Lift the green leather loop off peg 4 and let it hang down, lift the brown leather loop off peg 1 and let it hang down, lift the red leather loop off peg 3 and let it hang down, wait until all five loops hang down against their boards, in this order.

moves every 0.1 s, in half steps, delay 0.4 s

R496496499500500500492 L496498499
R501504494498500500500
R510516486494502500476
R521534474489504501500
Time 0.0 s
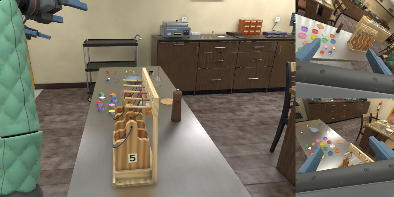C522 R441509449556522580581466453110e420611357 L352545592594520472478471407110e206616597

R530550462487506501481
R538562456483508502500
R546572450479510501481
R548572450479510501500
R548576450479508503481
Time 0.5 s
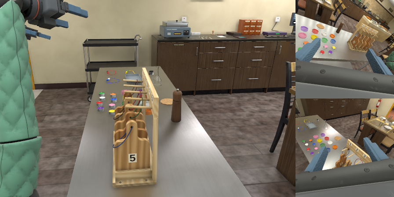C522 R445515445557527577581464453075e419614356 L352545592594520472478471407110e206616597

R549572452479508503500
R550574455479510501484
R551574459479510501500
R553576460479510503500e467524477
R551570469479510501500e474516479
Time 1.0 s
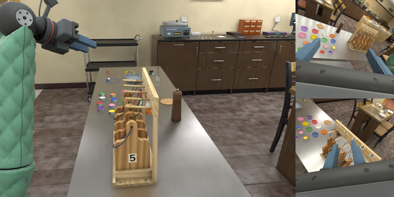C522 R458535432562541567578457454029e409627351 L352545592594520472478471407110e206616597

R548562481481508501500e482508481
R539548491485506500500
R527528500492504500500
R514514503494504500500
hold
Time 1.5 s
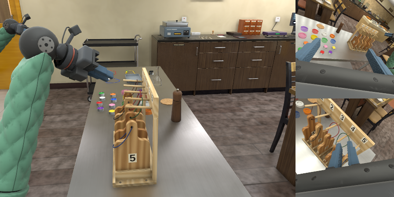C522 R473556422566553552575449457013e399635344 L352545592594520472478471407110e206616597

R498498500500500500500
R496496499
hold
R504502501
R513514505
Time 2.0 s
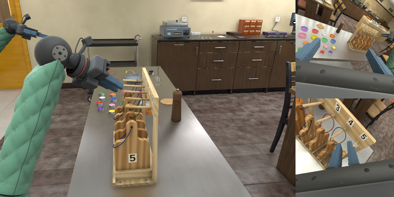C522 R478562422567557547574447458013e398635342 L352545592594520472478471407110e206616597

R526530513
R538540520
R547546526
R547542528
R541534527
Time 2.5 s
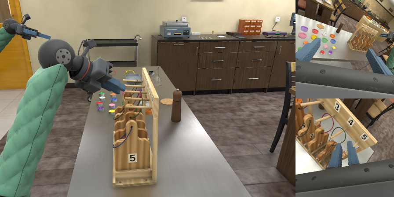C522 R480564423567557547574447458013e397635342 L352545592594520472478471407110e206616597

R532524522
R521516516
R516512512e505504514
R508506508
R501500502
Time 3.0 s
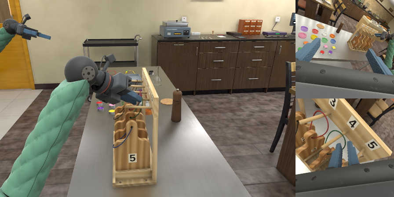C522 R493577430567557547574448458013e396638344 L352545592594520472478471407110e206616597

hold
hold
hold
hold
hold
R494492500
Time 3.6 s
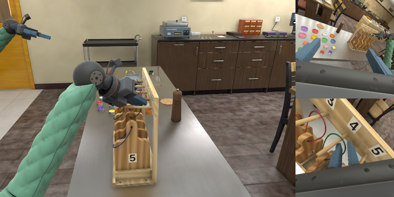C522 R497580433567557547574447458013e397638346 L352545592594520472478471407110e206616597

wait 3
R498496500500500500486
hold
hold
R496494499
hold
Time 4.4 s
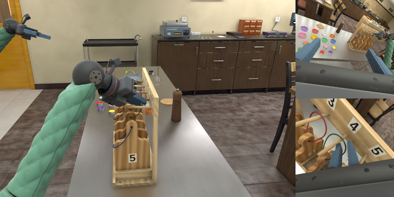C522 R496579433567557547574447458013e397638346 L352545592594520472478471407110e206616597

hold
hold
R479492495
R457490491
R438492491
R428500490500502500500
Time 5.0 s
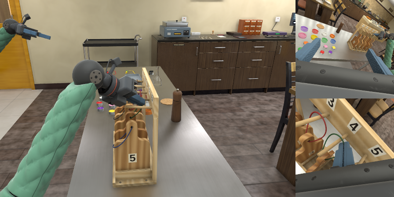C522 R496579433567557547574447458001e397638346 L352545592594520472478471407110e206616597

R428516492
R432534493
R446552495e444550500
R464562495e442550502
R484570496e444544500
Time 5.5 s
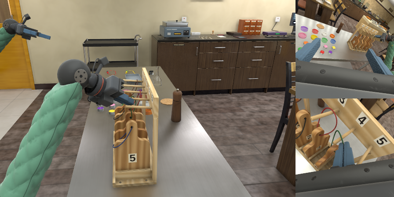C522 R485579431568557547574447458001e392642344 L352545592594520472478471407110e206616597

R500568498e454534501
R511554499e468524502
R513534499
R508514500
hold
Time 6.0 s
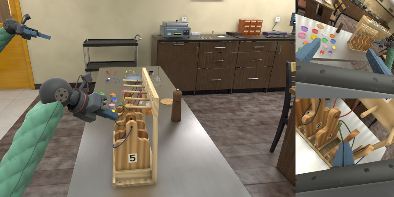C522 R474593429568557547574447457001e377654343 L352545592594520472478471407110e206616597

hold
R496496499
R496496499500500498529
hold
hold
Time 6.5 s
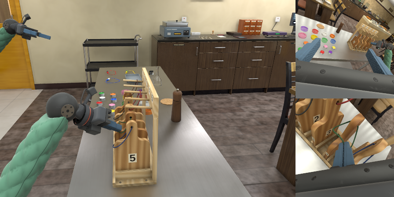C522 R476602429568557547574447458001e372658343 L352545592594520472478471407110e206616597

hold
hold
hold
hold
hold
R479494493
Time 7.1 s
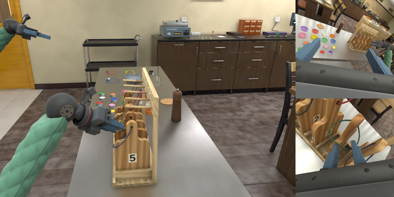C522 R476602429568556547573447457030e371658343 L352545592594520472478471407110e206616597

R462490488500500500490
R450474496 L496496499
R448456512500500500484
R462436536
R479422559e588456528
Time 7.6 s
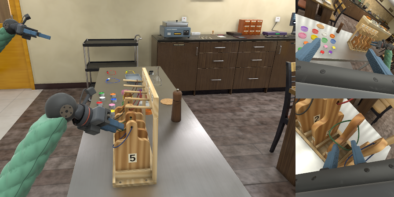C522 R475602429568556547573447457030e370658342 L352545592594520472478471407110e206616597

R492416572e604444536 L498498501
R500420576e604436538
R509426581e601430540
R516434584e594430544
R525448589e585434548
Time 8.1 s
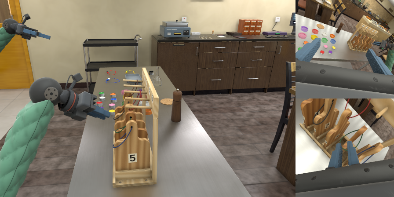C522 R465590435568556547573447457014e378654344 L352545592594520472478471407110e206616597

R535462591500498498500e571444553 L496496499
R546484588e554462555
R555502584e541476558
R560520575e526490554 L497498497
R557530560e513502547
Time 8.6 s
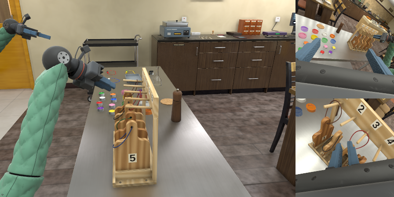C522 R469573457568557546573447457014e404636354 L352545592594520472478471407110e206616597

R545530542e505508536
R534526529e503510528
R524520520e500510523
R517516515
R509506506
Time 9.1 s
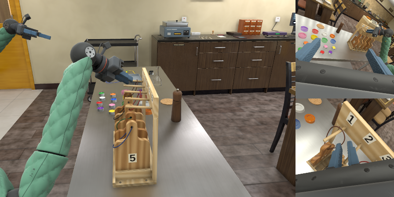C522 R484575478568557546573447458014e413629367 L352545592594520472478471407110e206616597

hold
hold
hold
R498496500500500500486
hold
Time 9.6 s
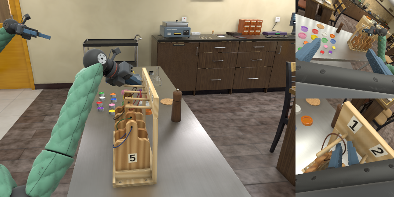C522 R491580483568556547573446458014e414631370 L352545592594520472478471407110e206616597

hold
R496496499 L496496501
hold
hold
hold
R483490496
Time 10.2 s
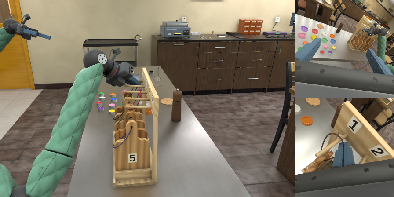C522 R491580483568556547573447458001e414631370 L352545592594520472478471407110e206616597

R467484492
R449482489
R438488491
R432500493e486520499
R434514494
R441530496 L498498500
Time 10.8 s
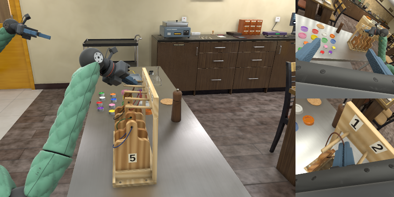C522 R488579483568556547573447458001e413631369 L352545592594520472478471407110e206616597

R452542494
R466552496
R478558497502500500500e460540488
R493562496e459540490
R505560497e467530490
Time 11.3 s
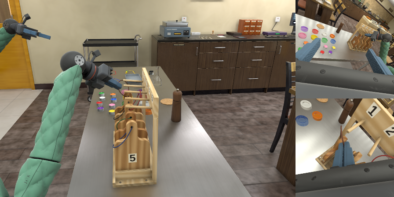C522 R470583481568556547573446458001e409636366 L352545592594520472478471407110e206616597

R513546499e481520495
R513528499
R506510500
hold
hold
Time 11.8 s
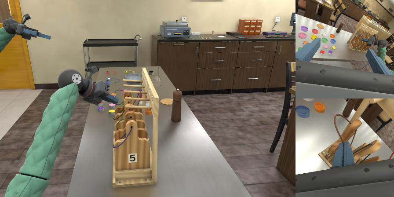C522 R468599480568556547573447457001e398645360 L352545592594520472478471407110e206616597

hold
R498496500500500500529
hold
R496496499
hold
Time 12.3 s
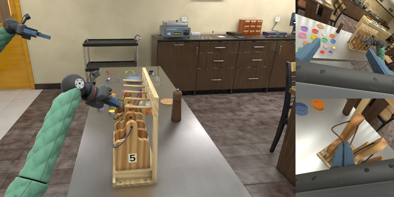C522 R470602480568556547573447457001e396646359 L352545592594520472478471407110e206616597

hold
hold
R479494493
R463490484500500500490
R452474469
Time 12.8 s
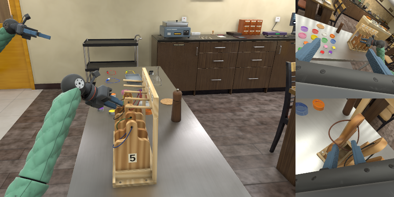C522 R470602480568556547573447457030e397646359 L352545592594520472478471407110e206616597

R456454454500500500490
R476436438500500500485e506480475
R499424430e515470475
R516420428e520464478
R525420426498500500500e524462479
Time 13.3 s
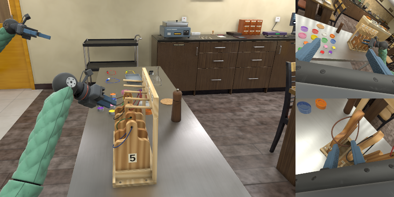C522 R462599475568556547573447457021e395647356 L352545592594520472478471407110e206616597

R535426424e521464481
R545434427e520468484
R563450437e517470488
R578470451e518474494
R583500480498500500500e516480502
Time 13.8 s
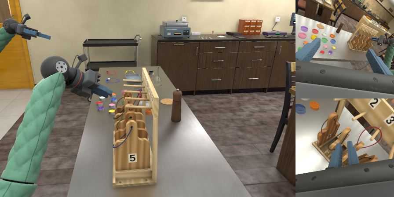C522 R465580456568556547573447458014e397639348 L352545592594520472478471407110e206616597

R581524504
R561530521500500500500
R540526522
R526520519
R517514515
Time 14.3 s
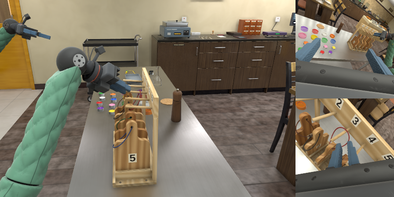C522 R485573445567557547574447459014e401633345 L352545592594520472478471407110e206616597

R506506508
R500500502
hold
hold
R496496499500500500486
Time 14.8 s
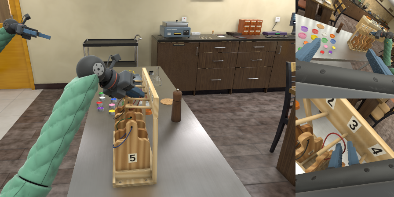C522 R495580449567557547574447458014e403632347 L352545592594520472478471407110e206616597

hold
hold
hold
hold
hold
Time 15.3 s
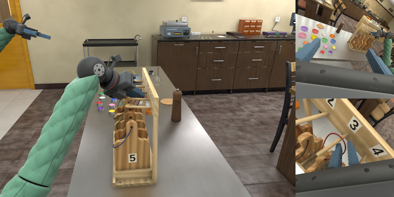C522 R495580449567557547574447458014e403632347 L352545592594520472478471407110e206616597

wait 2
R484490496
R469484492
R451484492
R438490493e485518500
R432502493
R435516494
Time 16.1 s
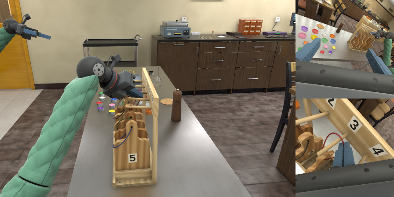C522 R494580449567557547574447458001e403632347 L352545592594520472478471407110e206616597

R444532494
R452544494
R466554496
R480558497
R495560497
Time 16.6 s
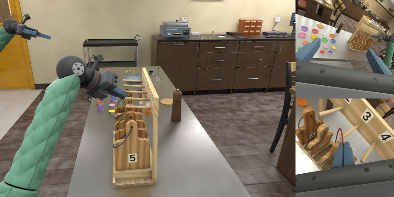C522 R479580447567557547574447458001e397638345 L352545592594520472478471407110e206616597

R507556498
R513544499
R511528499
R504512499e495510511
Re501506513
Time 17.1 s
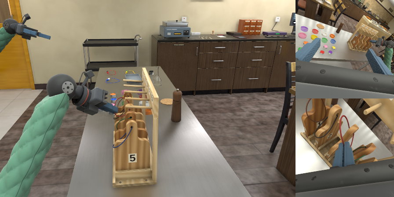C522 R472595446567557547574447458001e384648342 L352545592594520472478471407110e206616597

hold
hold
R498496500500502500529
hold
hold
